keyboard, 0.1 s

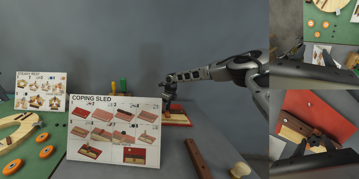R 221 403 485, 0 100 0, 75 0 66, 55. L -427 161 205, 0 100 0, 22 0 98, 58. Base. Head -17 29. Camera 484, 0 48 88, 100 0 0

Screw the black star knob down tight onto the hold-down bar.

R> d1 r1 q11
